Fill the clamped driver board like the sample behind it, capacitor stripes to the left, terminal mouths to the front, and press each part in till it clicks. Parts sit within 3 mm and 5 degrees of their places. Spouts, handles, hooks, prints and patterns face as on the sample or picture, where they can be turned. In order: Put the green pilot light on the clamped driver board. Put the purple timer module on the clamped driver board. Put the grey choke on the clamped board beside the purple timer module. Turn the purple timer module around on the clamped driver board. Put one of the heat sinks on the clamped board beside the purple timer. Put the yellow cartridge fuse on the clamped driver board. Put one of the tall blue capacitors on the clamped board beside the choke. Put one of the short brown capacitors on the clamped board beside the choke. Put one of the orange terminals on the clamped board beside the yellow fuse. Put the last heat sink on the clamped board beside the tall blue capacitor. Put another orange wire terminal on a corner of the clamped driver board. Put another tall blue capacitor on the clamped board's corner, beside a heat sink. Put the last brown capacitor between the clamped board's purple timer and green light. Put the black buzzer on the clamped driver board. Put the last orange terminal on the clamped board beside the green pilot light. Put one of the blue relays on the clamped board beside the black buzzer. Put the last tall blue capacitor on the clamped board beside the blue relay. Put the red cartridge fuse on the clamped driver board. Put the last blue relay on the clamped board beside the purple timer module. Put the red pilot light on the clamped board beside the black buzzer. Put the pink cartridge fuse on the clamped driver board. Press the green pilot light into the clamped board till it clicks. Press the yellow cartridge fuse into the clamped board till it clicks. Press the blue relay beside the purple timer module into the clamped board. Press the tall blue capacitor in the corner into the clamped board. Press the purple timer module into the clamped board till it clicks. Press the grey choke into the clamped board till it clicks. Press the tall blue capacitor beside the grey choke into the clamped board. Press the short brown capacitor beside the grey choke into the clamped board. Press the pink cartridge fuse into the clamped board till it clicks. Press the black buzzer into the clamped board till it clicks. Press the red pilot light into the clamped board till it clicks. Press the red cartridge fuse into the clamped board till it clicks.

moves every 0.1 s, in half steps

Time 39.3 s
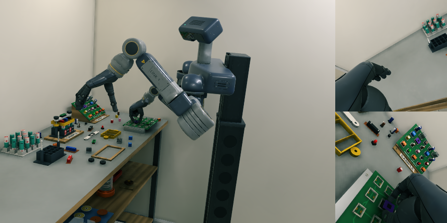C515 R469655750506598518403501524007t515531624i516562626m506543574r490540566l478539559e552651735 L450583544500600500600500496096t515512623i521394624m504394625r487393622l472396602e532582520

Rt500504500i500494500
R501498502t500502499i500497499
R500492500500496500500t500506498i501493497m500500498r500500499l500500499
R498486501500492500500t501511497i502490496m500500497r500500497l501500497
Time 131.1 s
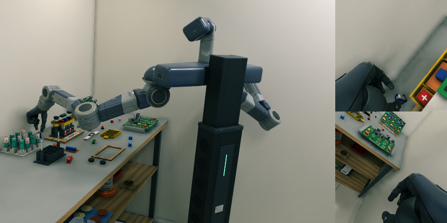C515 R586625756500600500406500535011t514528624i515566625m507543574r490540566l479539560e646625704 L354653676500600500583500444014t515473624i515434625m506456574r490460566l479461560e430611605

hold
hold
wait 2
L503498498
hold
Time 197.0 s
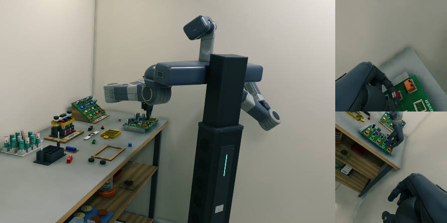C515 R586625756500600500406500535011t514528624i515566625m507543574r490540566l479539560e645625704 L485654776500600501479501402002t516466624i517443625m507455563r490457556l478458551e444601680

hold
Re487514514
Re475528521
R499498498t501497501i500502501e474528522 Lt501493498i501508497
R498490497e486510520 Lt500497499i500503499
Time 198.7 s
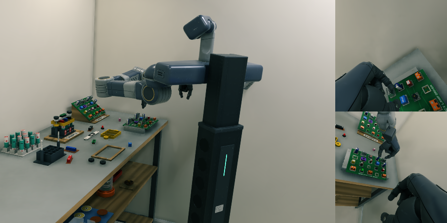C515 R531610735500600500428500569015t515525625i516568626m507543574r490540566l479539560e614579757 L476633763499600501482501402010t515472624i515435625m507458572r490461564l479461559e433591668

R406498437498524501500e321424539 L434438402499496498500r500499501e450480411
R407496436498524501500e323428510 L434456402499496498500r500499501e460490403
R407500427501524502500 L430480395497496499500m499499501r500500501e466508390
R405508416501524502500 L424494389497494499500r500500501e475518381
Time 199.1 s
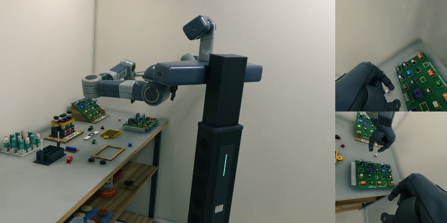C515 R510610721500600500442500581015t515525625i516568626m507543574r490540566l479539560e575562760 L461624742499600501486501401011t515472624i515435625m506457573r490460565l479461559e424589646

R407524411501524502500e330466439 L421498388497494499500e482518378
R409546407500526500500e340490424 L424500389499494498500e496520377
R411570403498526501500e348518413 L425500391500494500500e509522379
R417588400499524503500e359544404 L425498391498496501500e519524385
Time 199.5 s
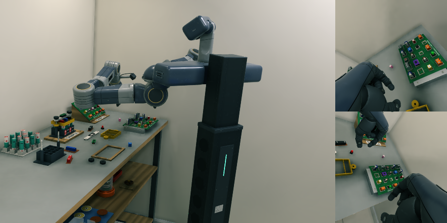C515 R490620701501600500459500591015t515525625i516568626m507543574r490540566l479539560e539559743 L443624717500600501491501400011t515472624i515435625m506457574r490460566l479461559e423594618

R422596397501524502500e377540389 L426498393497496499500e528524393
R426598400499524503500e399546383 L426498393497494499500e537524400
R433596405498522501500e420564389 L427500390498494501500e543524410
R449594423498518501500e442572409 L426498393498496501500e545520418
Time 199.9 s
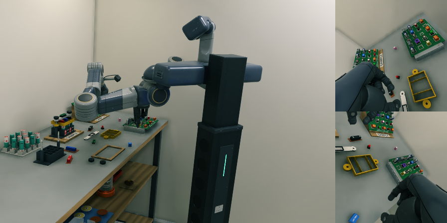C515 R473641680500600500476500597015t515525625i516568626m507543574r490540566l479539560e516570718 L427624693500600500495500400011t515472624i515435625m506457574r490460566l479461559e431599595

R468586449498512501500e466564434 L427498394499496498500e544516433
R485568474498506501500e482546462 L435498404499494498500e540512445
R497540490 L446500418e531508461
R501516497 L461498441498498501500e519502477
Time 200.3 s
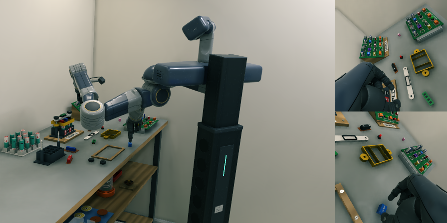C515 R468655673500600500482500598015t515525625i516568626m507543574r490540566l479539560e511580708 L412624672501600500498501400011t515472624i515435625m506457574r490460566l479461559e440602583

R502504499 L479498468498498501500
L493498488
R504500500 L498498497
L502498499
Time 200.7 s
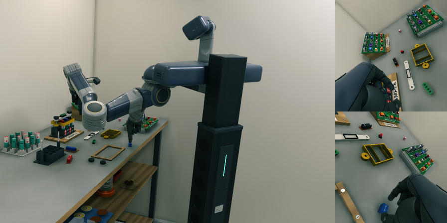C515 R468656673500600500482500598015t515525625i516568626m507543574r490540566l479539560e511581709 L409624668501600500499500400011t515472624i515435625m506457574r490460566l479461559e441603581

hold
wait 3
L505498501
L506500503
hold
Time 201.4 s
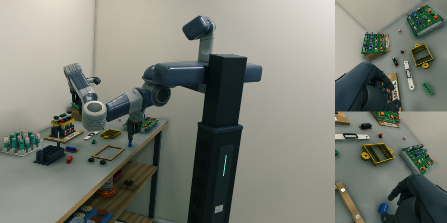C515 R468656673500600500482500598015t515525625i516568626m507543574r490540566l479539560e511581709 L409624668500600500499500400011t515472624i515435625m506457574r490460566l479461559e441603581

hold
hold
R503504501
R504510500
R504514500
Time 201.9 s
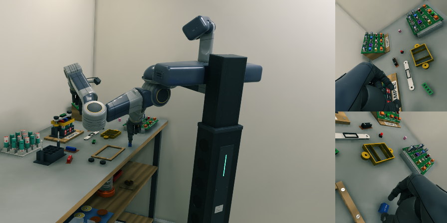C515 R468657673500600500482500598015t515525625i516568626m507543574r490540566l479539560e511581709 L409624668501600500499500400011t515472624i515435625m506457574r490460566l479461559e441603581

R502516499
R502512499
R502508499501500502500
hold
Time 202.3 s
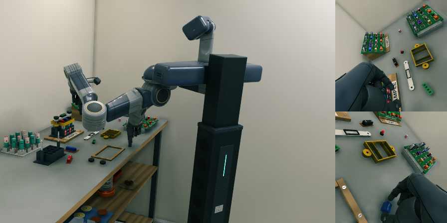C515 R468660673500600500482500598015t515525625i516568626m507543574r490540566l479539560e511583708 L409624668501600500499500400011t515472624i515435625m506457574r490460566l479461559e441603581

hold
hold
R503500501t500507500i500493500
hold
Rt499507499i500492499
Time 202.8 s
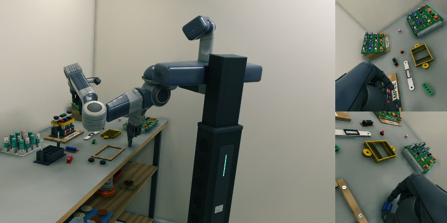C515 R468660673500600500482500598008t515530625i515563626m507543574r490540566l479539560e511583708 L409624668501600500499500400011t515472624i515435625m506457574r490460566l479461559e441603581

R503500498t500506499i501492499
Rt500504498i501494498
Rt501509498i501490497m500500497r500500498l500500498
R503494501t502512497i502488496r500500497
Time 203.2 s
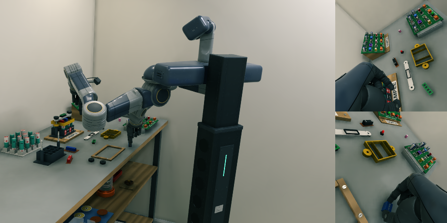C515 R468661673500600500482500598006t515531624i516560626m507543574r490540566l479539559e511584708 L409624668501600500499500400011t515472624i515435625m506457574r490460566l479461559e441603581

R502484503500496500500i502489497m500500497r500500497l501500497
R503464512500484500500m500500497r500500497
R502450524500470500500m500500497r500500497l501501497
R502450538500454500500m500500497r500500497e528448560
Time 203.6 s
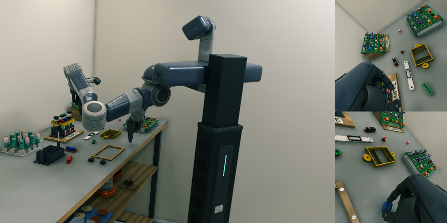C515 R468654675500600500470500595006t515531625i516560626m507544569r490540562l479539556e513579713 L409624668501600500499500400011t515472624i515435625m506457574r490460566l479461559e441603581

R501458550500440500500e541446575
R501474557500434500500m500500497r500501497l500500498e554454584
R500488560500430500500e564470590
R501496562500430500500m500500497r500501497l500500498e573478590
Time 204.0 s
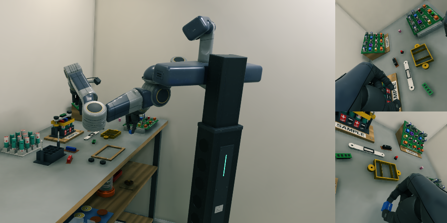C515 R467648687500600500429500571006t515531625i516560626m507544566r490541558l479540553e524569732 L409624668501600500499500400011t515472624i515435625m506457574r490460566l479461559e441603581

R503498561500430500500e582482586
R502500559500430500500m500501498r499501498l500501499e586486577 L503498498
R500500560500430500500e584492565
R501500557500432500500e579492552
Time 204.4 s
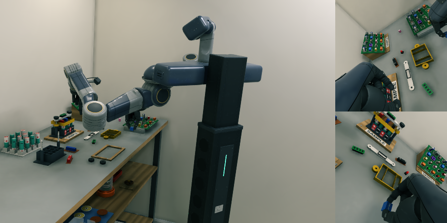C515 R467648701500600500403500525006t515531625i516560626m507545564r490542556l479541552e542566748 L409624668501600500499500400011t515472624i515435625m506457574r490460566l479461559e441603581

R502500555498434501500m500501499r500502499l500501499e566484534
R500498548498442501500e550488522
R497496543499450503500e538510522
R499498538501454502500e536548530
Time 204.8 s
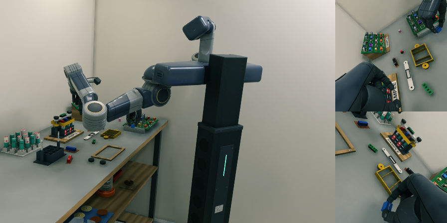C515 R467648712500600500402500482007t515531625i516560626m507546563r490543555l478542551e554564754 L409624668501600500499500400011t515472624i515435625m506457574r490460566l479461559e441603581

R500498539500452500500e537594536
R502498543500448500500e537620532
R502500547500444500500e520620514
R503502554500438500500
